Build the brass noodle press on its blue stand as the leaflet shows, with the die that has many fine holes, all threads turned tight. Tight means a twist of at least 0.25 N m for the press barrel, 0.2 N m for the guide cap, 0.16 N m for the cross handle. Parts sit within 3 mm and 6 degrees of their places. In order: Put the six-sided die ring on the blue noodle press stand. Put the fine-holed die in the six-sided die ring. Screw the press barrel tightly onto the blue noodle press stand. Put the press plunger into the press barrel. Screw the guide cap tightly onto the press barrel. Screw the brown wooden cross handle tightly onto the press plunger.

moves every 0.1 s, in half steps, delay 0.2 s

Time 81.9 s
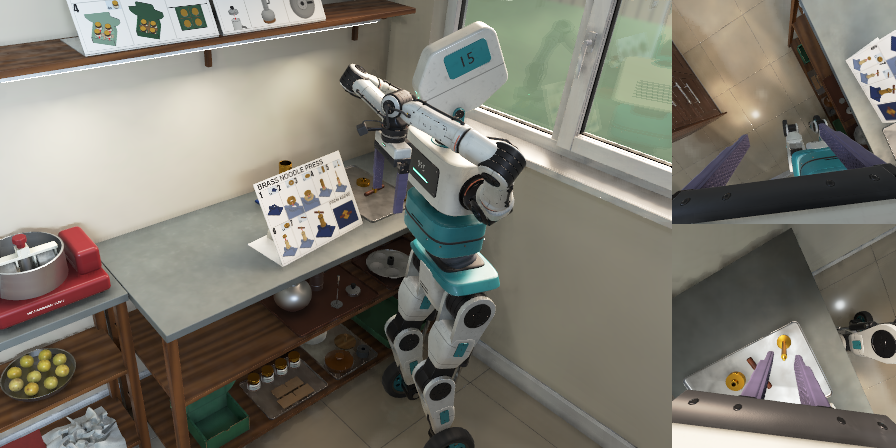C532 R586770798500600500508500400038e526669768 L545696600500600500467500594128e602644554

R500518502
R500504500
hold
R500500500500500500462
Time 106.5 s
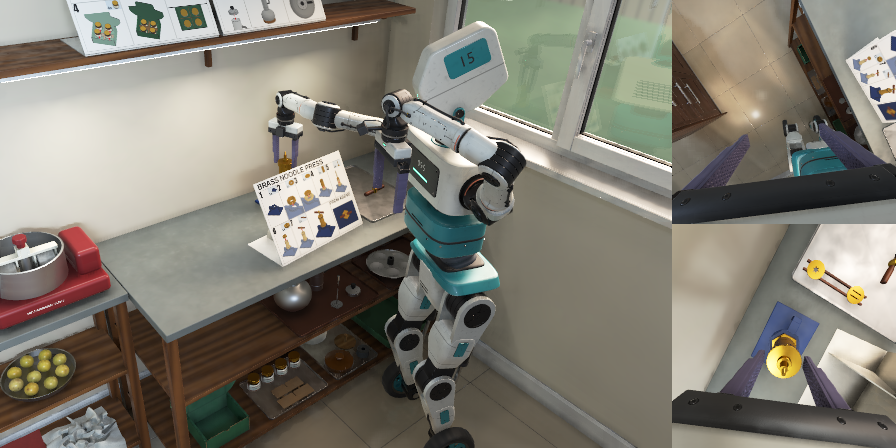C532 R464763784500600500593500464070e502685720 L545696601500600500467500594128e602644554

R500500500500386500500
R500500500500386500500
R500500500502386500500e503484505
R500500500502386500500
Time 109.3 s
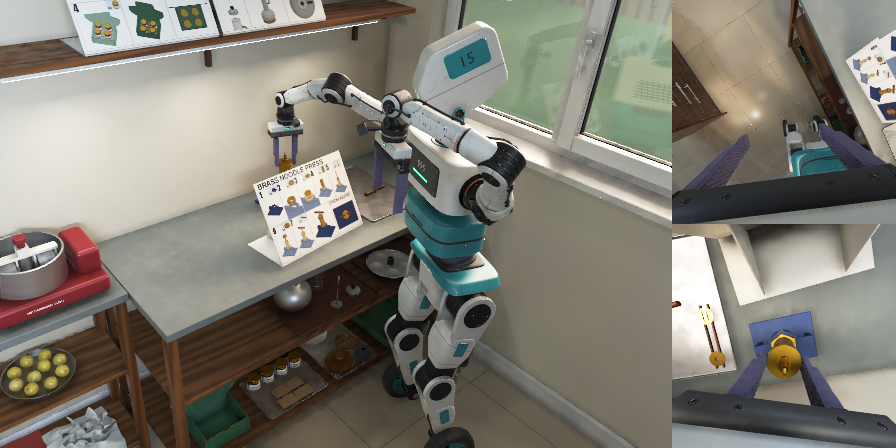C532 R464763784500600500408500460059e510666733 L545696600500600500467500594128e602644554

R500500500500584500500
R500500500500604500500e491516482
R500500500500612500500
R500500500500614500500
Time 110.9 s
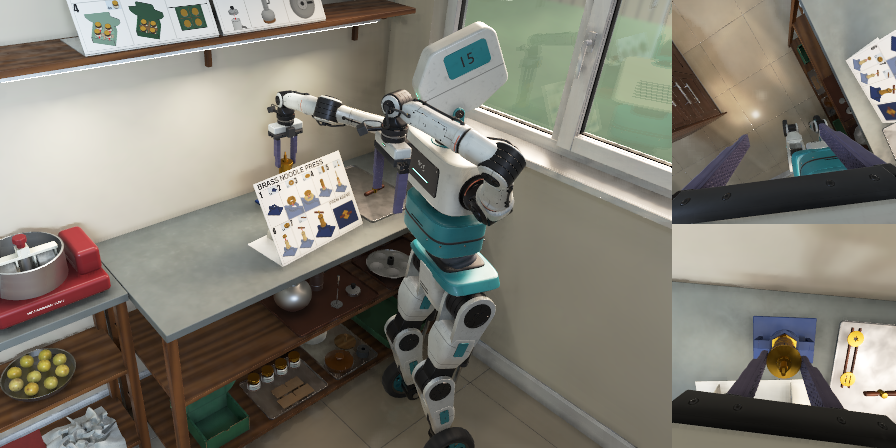C532 R464764784500600500586500551059e503681721 L545696600500600500467500594128e602645554

R500500500500614500500e496514497
R500500500500614500500
R500500500500616500500
R500500500500616500500e498510498
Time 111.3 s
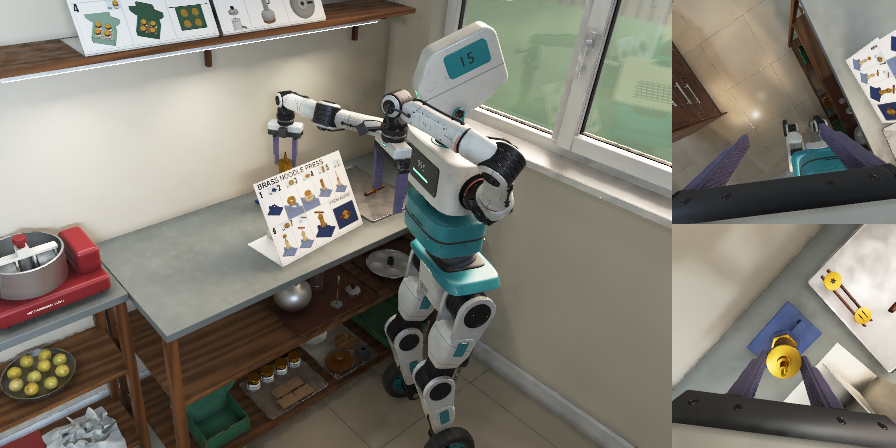C532 R464764784500600500595500468059e502685720 L545696601500600500467500594128e602644554

R500500500500614500500
R500500500500614500500
R500500500500614500500e498510500
R500500500500612500500
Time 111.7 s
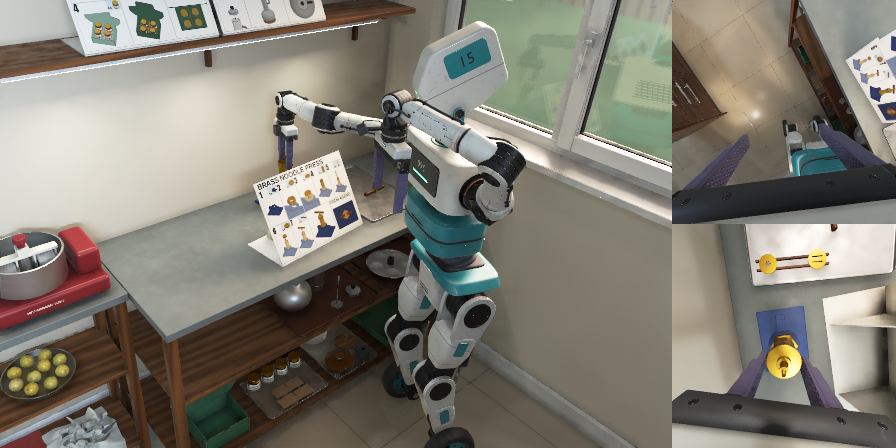C532 R464764784500600500536500407059e502688720 L545696600500600500467500594128e602644554

R500500500500594500500
R500500500500568500511e500500500
R500500500500538500500
hold
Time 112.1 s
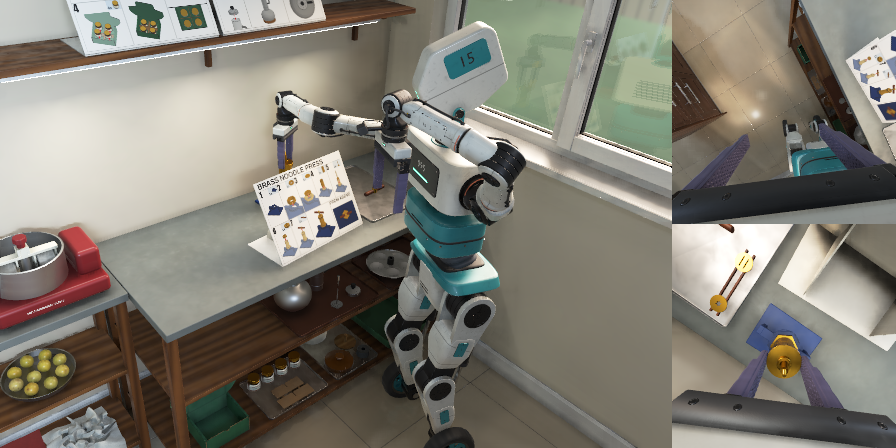C532 R464764784500600500457500410059e501690719 L545696601500600500467500594128e602644554

hold
hold
hold
R500500500500496500500
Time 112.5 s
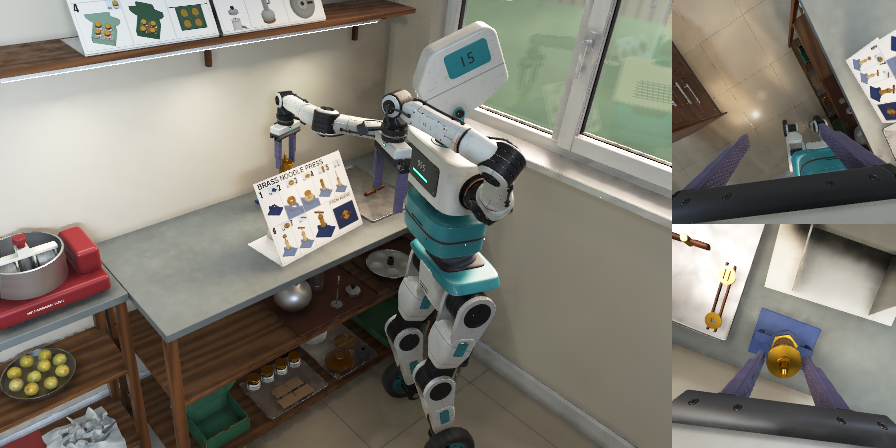C532 R464764784500600500443500418070e501690719 L545696600500600500467500594128e602644554

R500500500500474500500
R500500500500446500500
R500500500500416500500
R500500500500396500500e502488502
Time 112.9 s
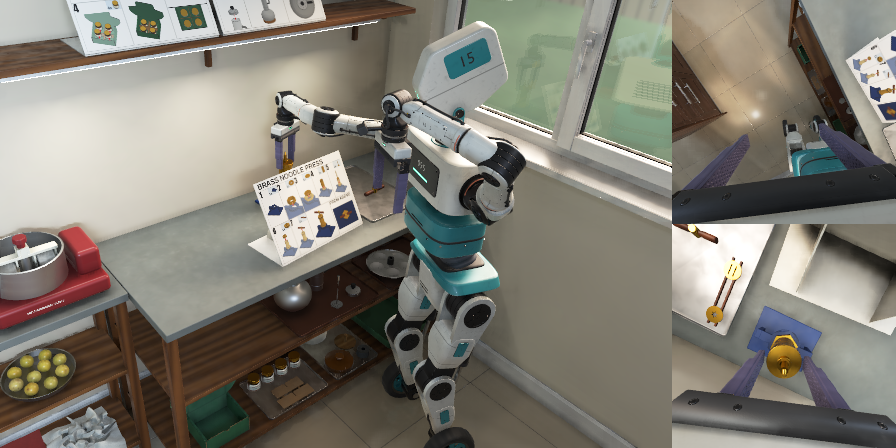C532 R464764784500600500455500411070e501690719 L545696600500600500467500594128e602644554

R500500500500388500500
R502500500500386500500
R500500500500384500500e501488504
R500500500500384500500
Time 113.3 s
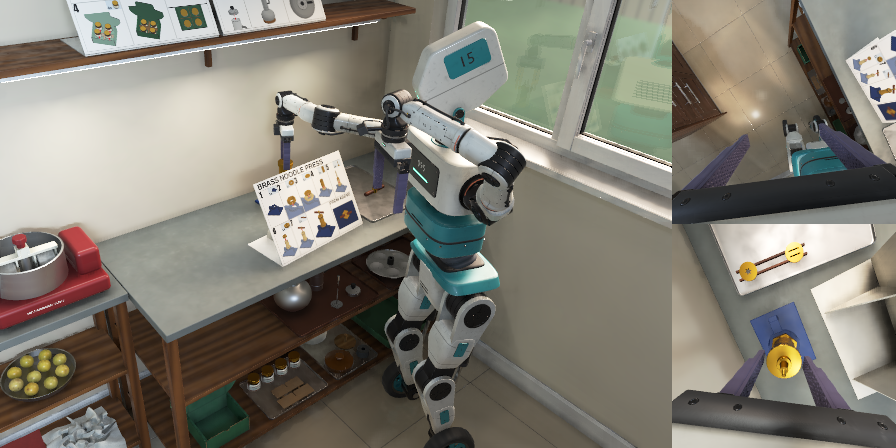C532 R464764784500600500531500405070e502688719 L545696600500600500467500594128e602644554

R500498500500386500500e503484505
R500500500500386500500
R500500500500386500500e503484507
R500500500500386500500
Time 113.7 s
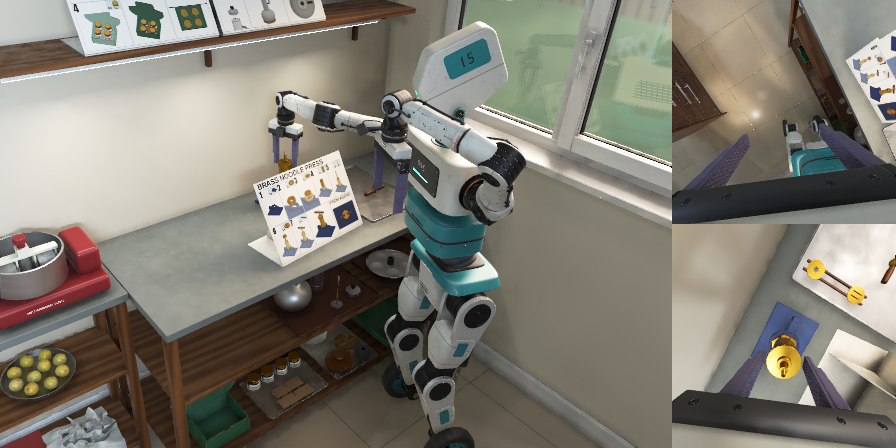C532 R464764784500600500593500463070e502685720 L545696600500600500467500594128e602644554

R500500500500386500500e503486507
R500500500500386500500
R500500500500386500500e507478507
R500500500502384500500
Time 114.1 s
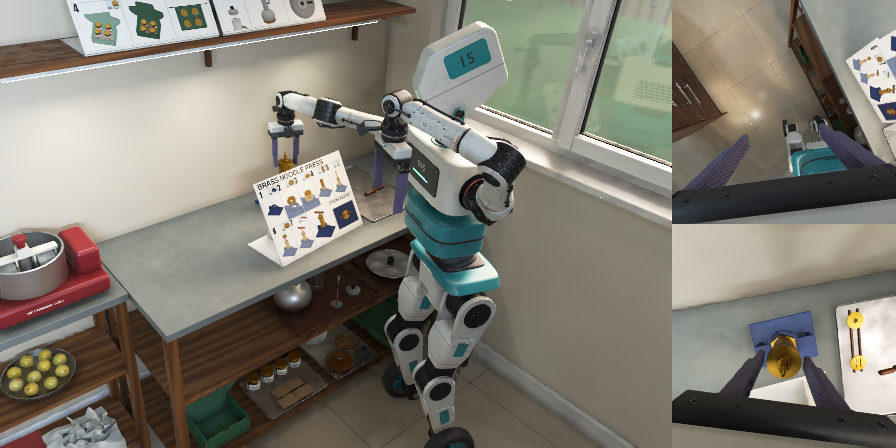C532 R464764784500600500588500548070e503682721 L545696601500600500467500594128e602644554

R500500500502384500500
R500500500500386500500e507482509
R500500500500386500500
R500498500500386500500e508478512
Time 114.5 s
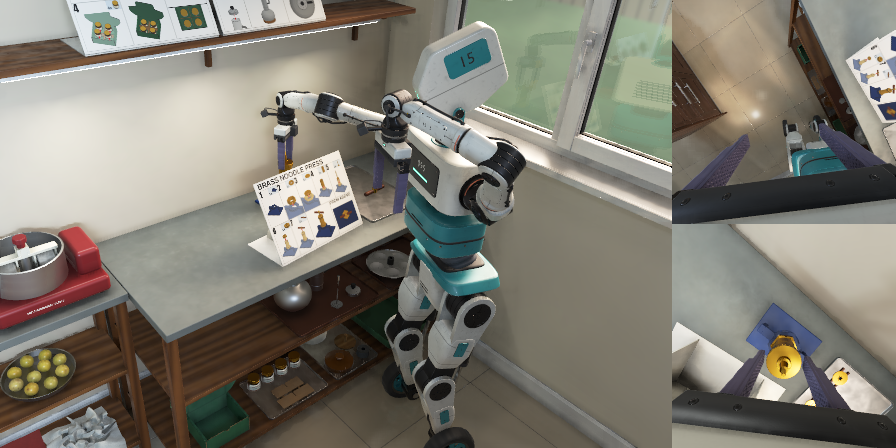C532 R464764784500600500519500598070e504678723 L545696600500600500467500594128e602644554

R500500498502386500500
R500500500502386500500e508478512
R500500500500386500500
R500498500500386500500
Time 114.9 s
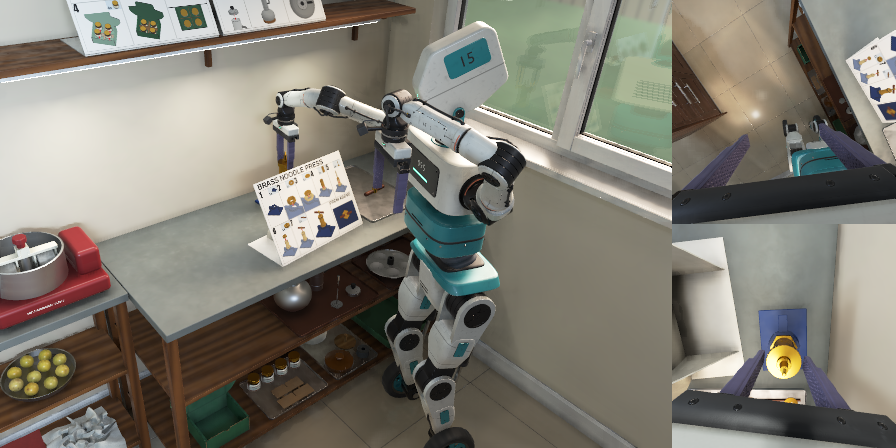C532 R464764784500600500437500578070e505674725 L545696600500600500467500594128e602644554

R500500500500386500500e511480518
R500500500500390500500
R500500500500408500500e513480518
R500500500500432500460
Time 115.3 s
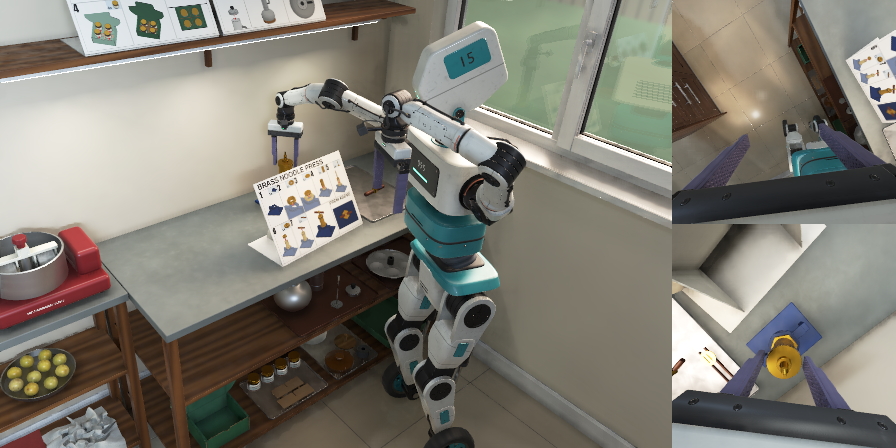C532 R464764784500600499400500502070e507670729 L545696600500600500467500594128e602644554

R500500500500462500460
R500500500500488500460
hold
hold
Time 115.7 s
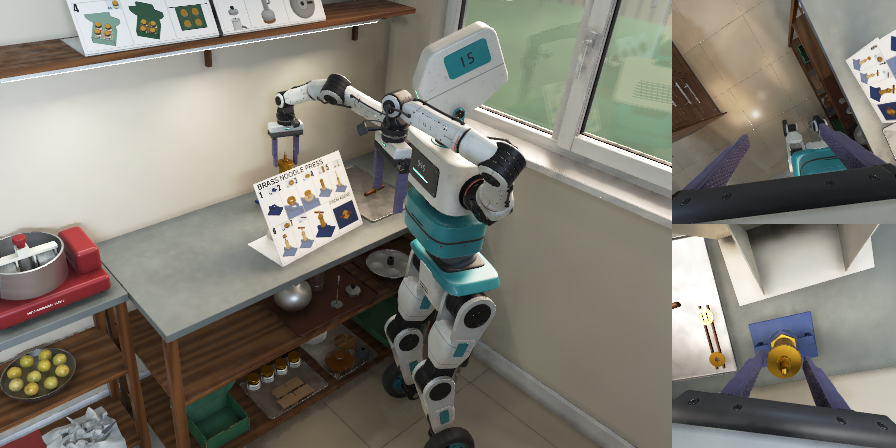C532 R464764784500600500408500460070e509667732 L545696601500600500467500594128e602644554

hold
hold
R500500500500500500490
R500500500500500500490
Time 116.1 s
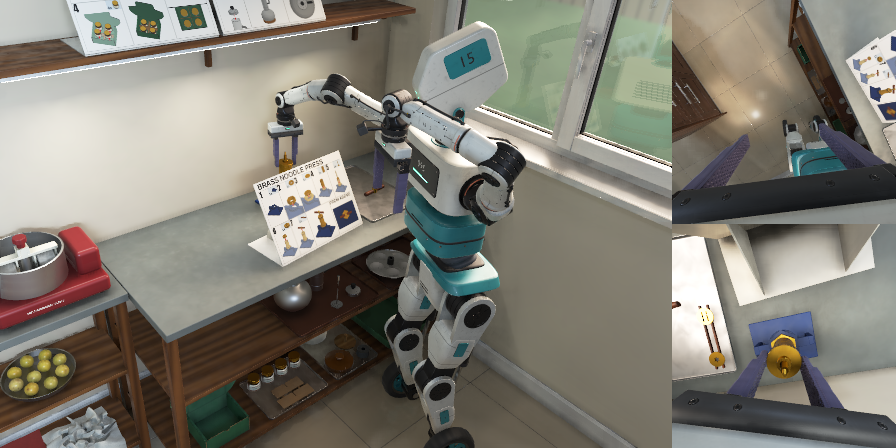C532 R464764784500600500408500461059e509667732 L545696601500600500467500594128e602644554

R500500500500500500490
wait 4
R500500500500526500500
R500500500500558500500
R500500500500584500500
R500500500500604500500e491516482
R500500500500612500500
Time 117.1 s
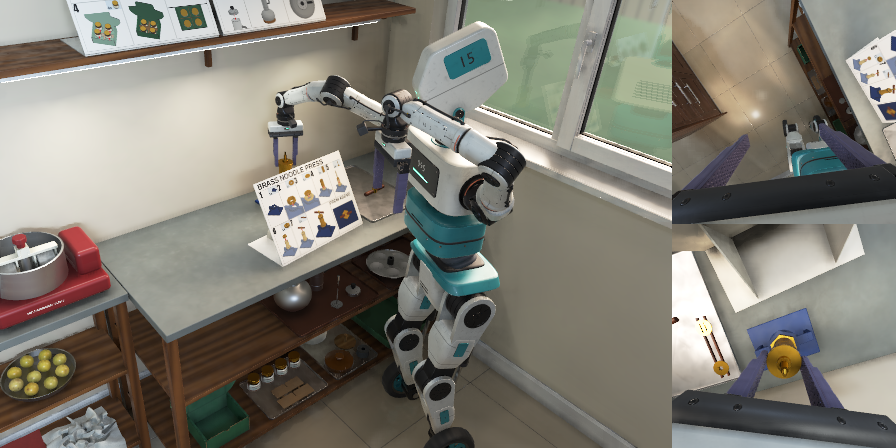C532 R464764784500600500402500481060e508668731 L545696601500600500467500594128e602644554

R500500500500614500500e491518482
R500500500500614500500
R500500500500614500500e493520485
R500500500500614498500
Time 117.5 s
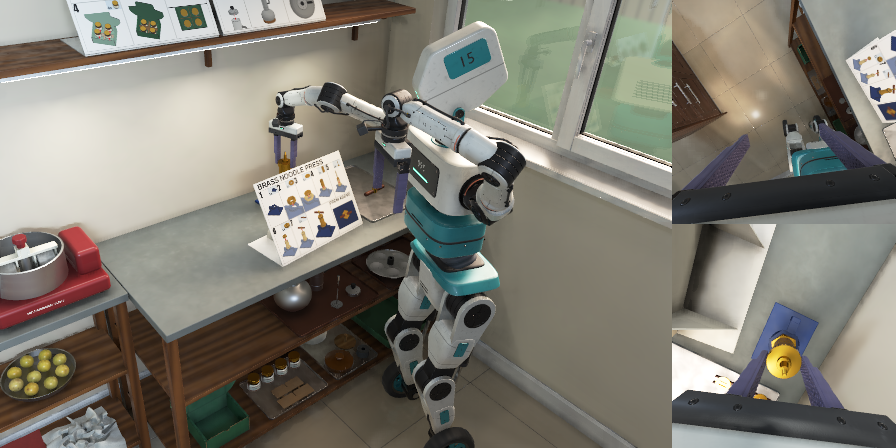C532 R464764784500600500419500559060e506672727 L545696601500600500467500594128e602644554

R500500500500614498500e492522488
R500500500500614500500
R500500500500616500500e495516491
R500500500500616500500
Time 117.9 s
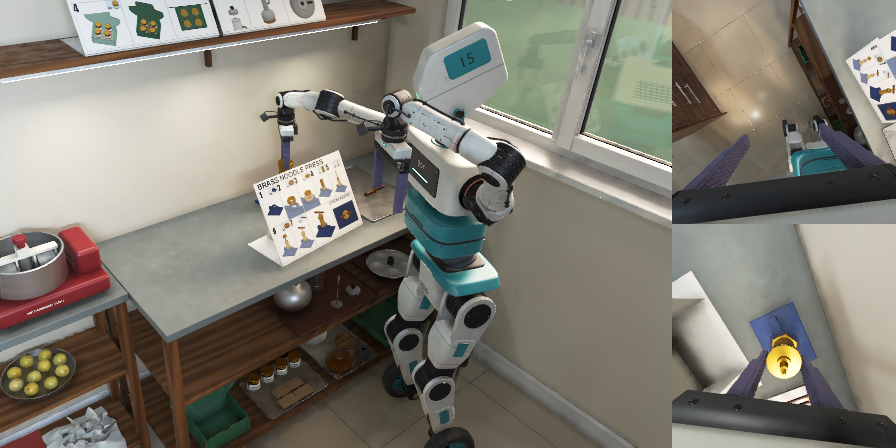C532 R464764784500600500493500600060e504677724 L545696601500600500467500594128e602644554

R500500500500614500500
R500500500500614500500e495514495
R500500500500614500500
R500500500500614500500
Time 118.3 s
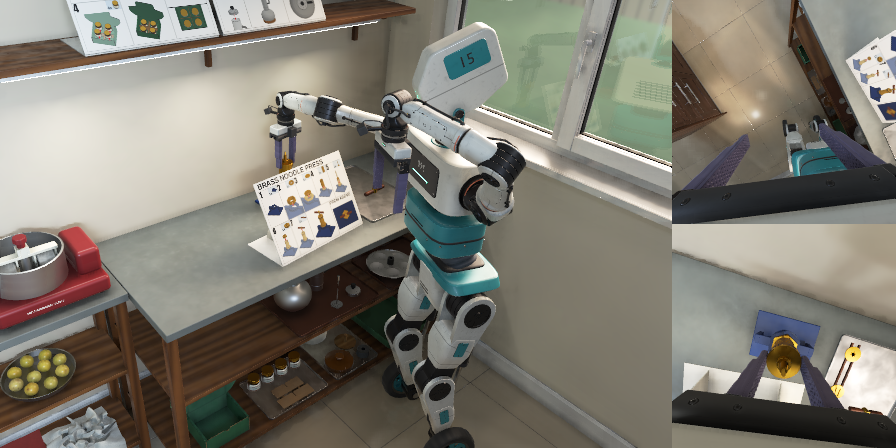C532 R464764784500600500572500569060e503681721 L545696601500600500467500594128e602645554

R500500500498614500500e498514500
R500500500498614500500
R500500500500616500500e498510498
R500500500500616500500
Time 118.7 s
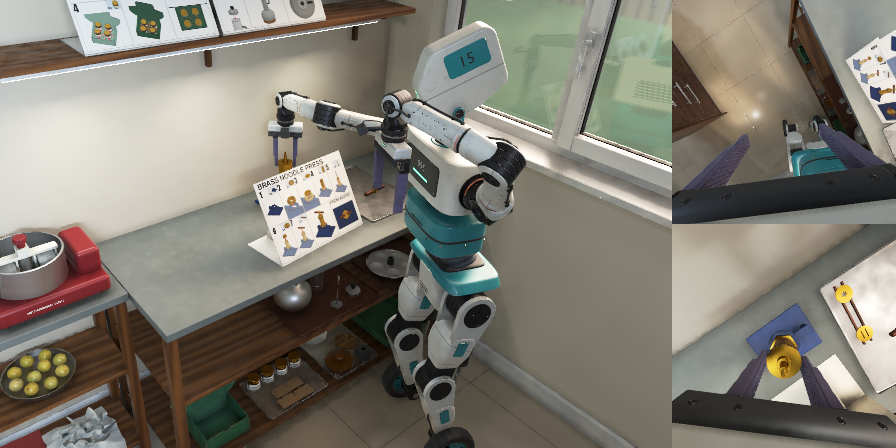C532 R464764784500600500599500489060e502685720 L545696600500600500467500594128e602644554

R500500500500614500500
R500500500500614500500e498508498
R500500500500614500500
R500500500500614500500
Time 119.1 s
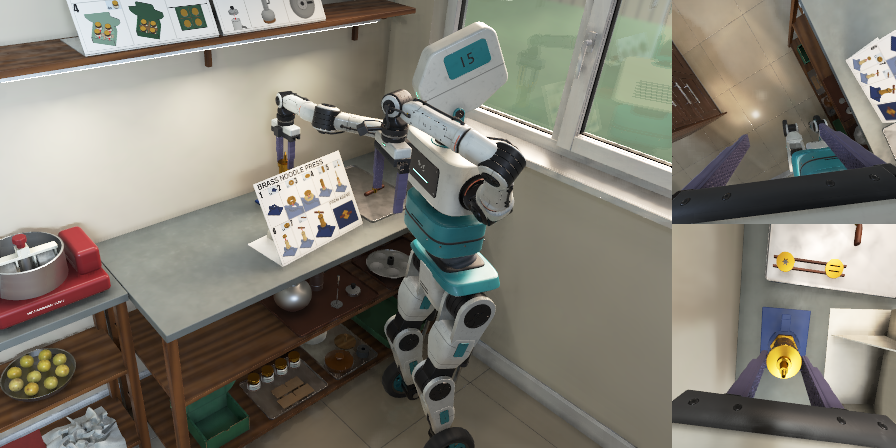C532 R464764784500600500555500417060e502688720 L545696601500600500467500594128e602645554

R500500500500612500500e498508500
R500500500500594500500
R500500500500570500511
R500500500500538500500
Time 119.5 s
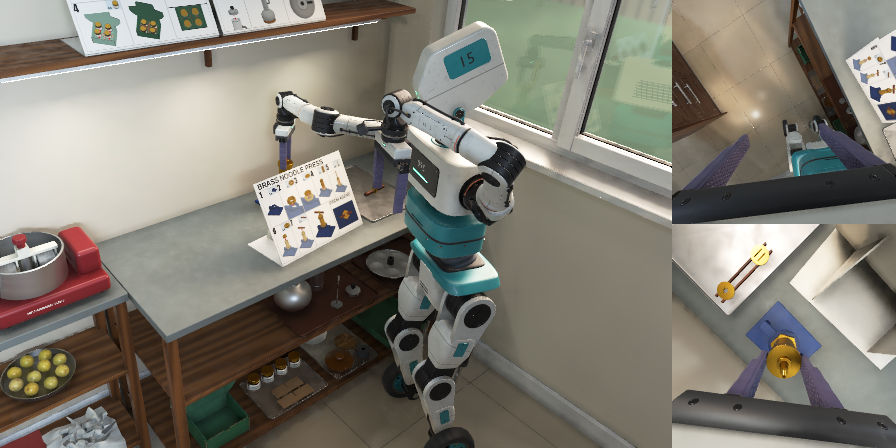C532 R464764784500600500473500404060e502690719 L545696600500600500467500594128e602644554

hold
hold
R500500500498496500500
R500500500500476500500
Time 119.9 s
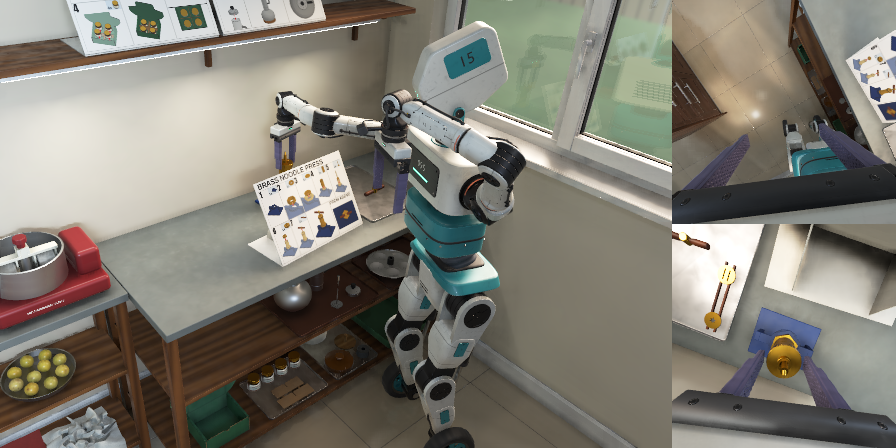C532 R464764784500600500443500418071e501691719 L545696600500600500467500594128e602644554

R500500500500450500500
R500500500500424500500e502490502
R500500500500406500500
R500500500500400500500e502488502
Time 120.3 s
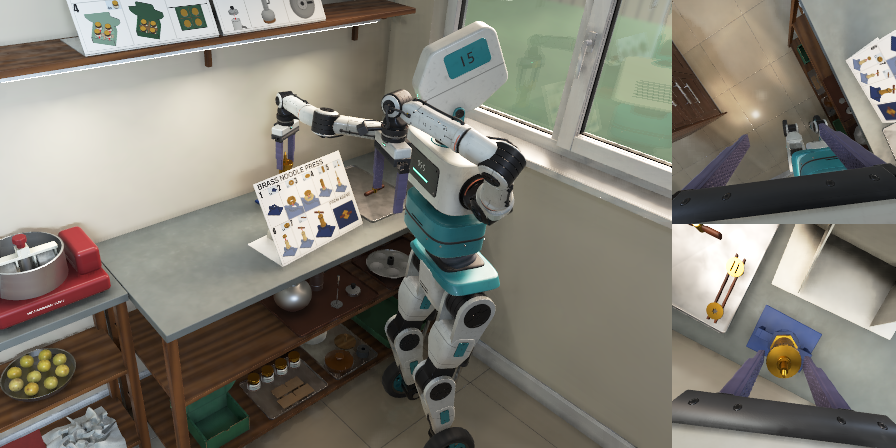C532 R464764784500600500460500409071e501691719 L545696600500600500467500594128e602644554

R500500500500398500500
R500500500500396500500
R502500500500396500500e502490502
R500500500500396500500
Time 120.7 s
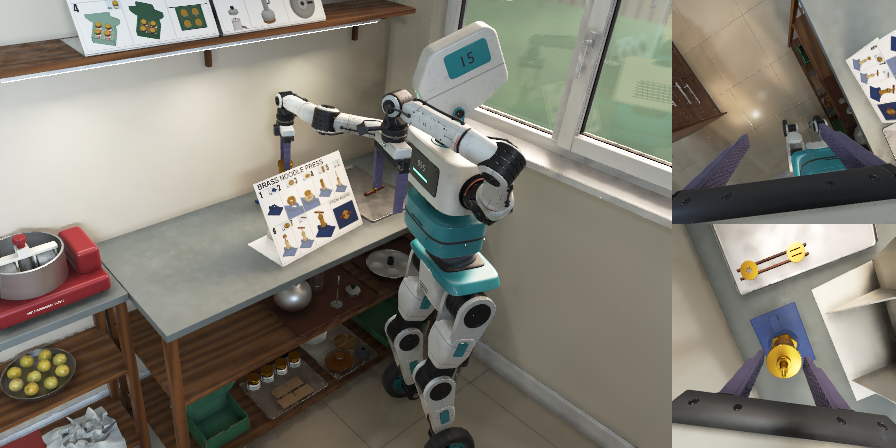C532 R464764784500600500532500405071e502688720 L545696601500600500467500594128e602644554

R500500500500398500500e503484505
R500500500500398500500
R500500500500400500500
R500500500500416500500e504486503
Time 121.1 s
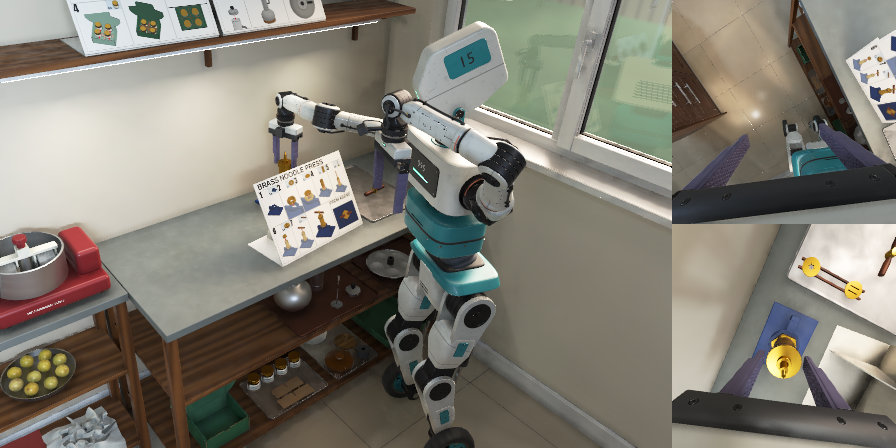C532 R464764784500600500590500456071e502686720 L545696600500600500467500594128e602645554

R500500500500438500460
R500498500500466500460
R500500500500490500460
R500500500500500500460
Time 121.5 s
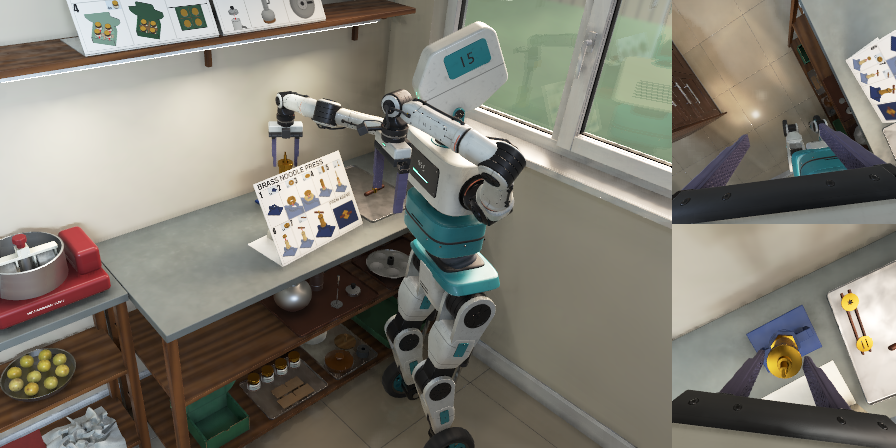C532 R464764784500600500598500518071e503683721 L545696601500600500467500594128e602644554

R500500500500500500490
R500500500500500500490
R500500500500500500490
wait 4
R500500500500522500500
R500500500500548500500
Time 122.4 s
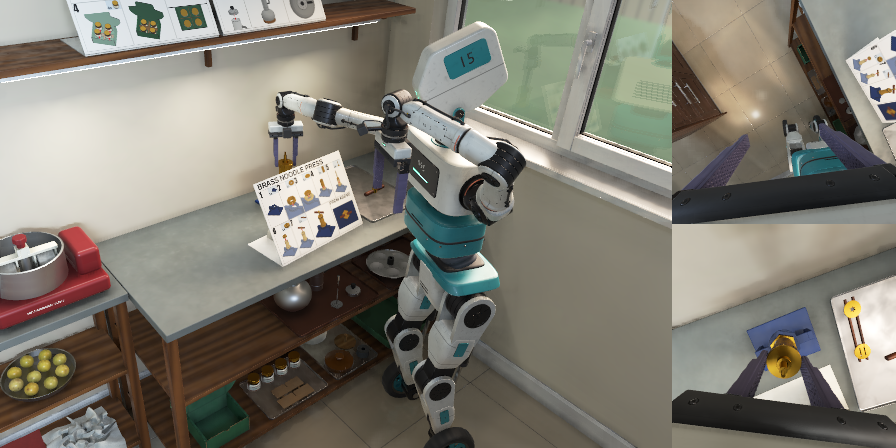C532 R464764784500600500597500523060e503683721 L545696600500600500467500594128e602644554

R500500500500570500500
R500500500500586500500e498508498
R500500500500594500500
R500500500500596500500
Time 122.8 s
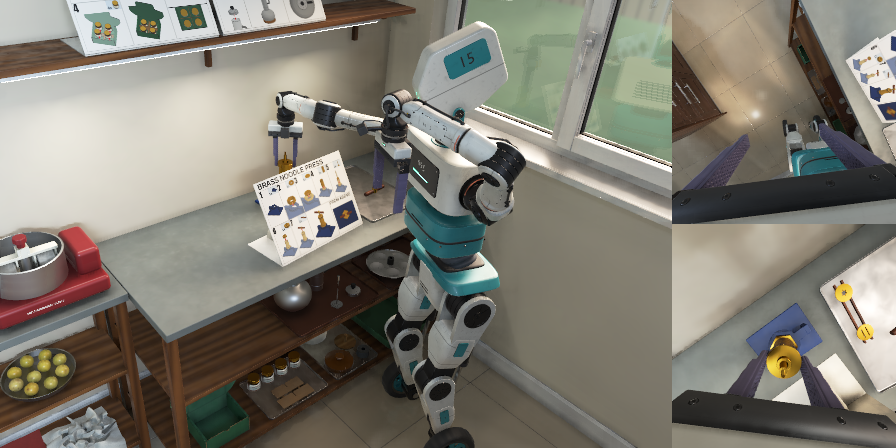C532 R464764784500600500600500490060e502685720 L545696601500600500467500594128e602644554

R500500500500594500500e498506500
R500500500500590500500
R500500500500568500500
R500500500498542500500
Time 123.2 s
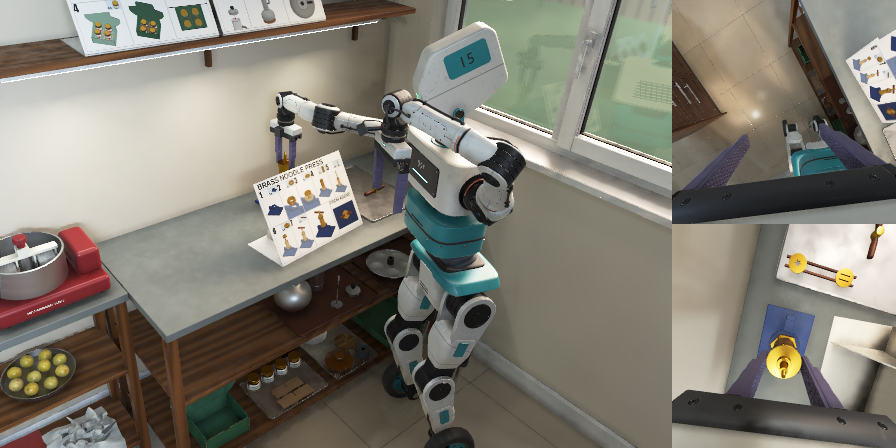C532 R464764784500600500569500427060e502687720 L545696601500600500467500594128e602645554

R500500500498532500500
R500500500500530500500
R500500498500530500500
R500500500500530500500
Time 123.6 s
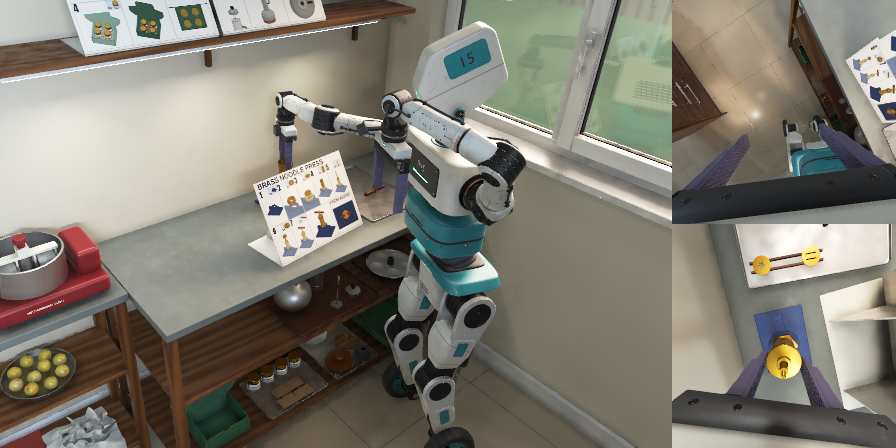C532 R464764784500600500536500407060e502688720 L545696601500600500467500594128e602644554

R500500500498530500500
R500500500498530500500e501496504
R500500500500524500500
R500500500500516500500
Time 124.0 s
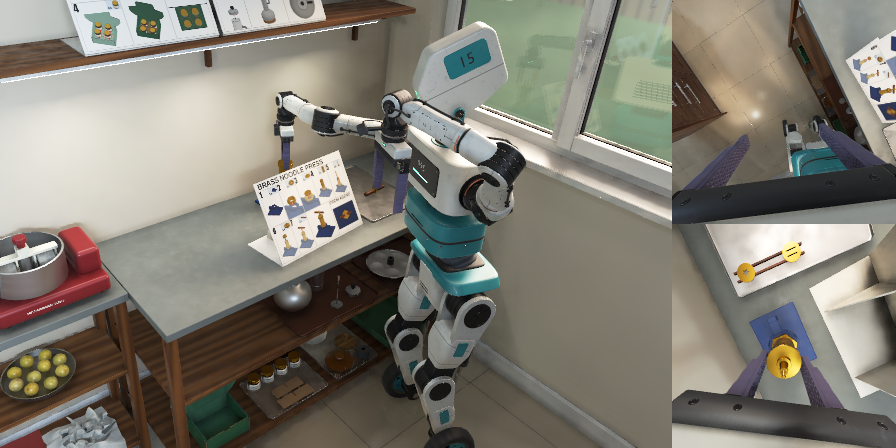C532 R464764784500600500515500401060e502689719 L545696600500600500467500594128e602644554

R500500500498512500500
R500500500500512500500
R500500500500512500500
R502500500500514500500
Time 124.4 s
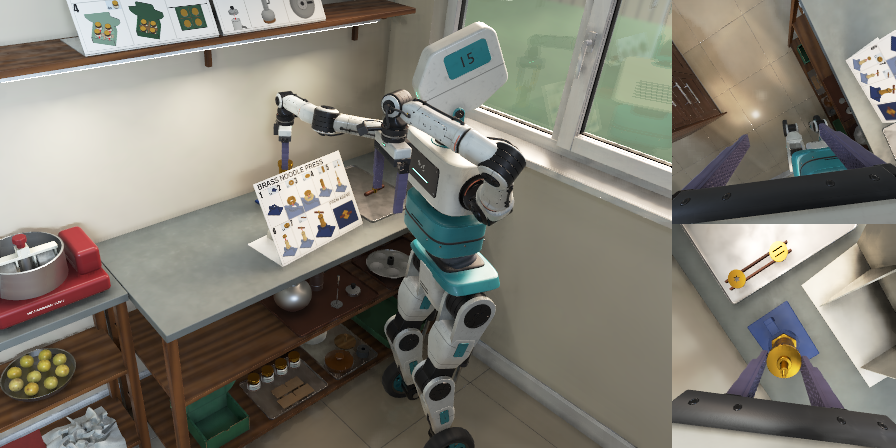C532 R464764784500600500503500400059e502689720 L545696600500600500467500594128e602645554

R500500500500520500500
R500500500500526500500
R500500500500524500500
R500500500500496500500
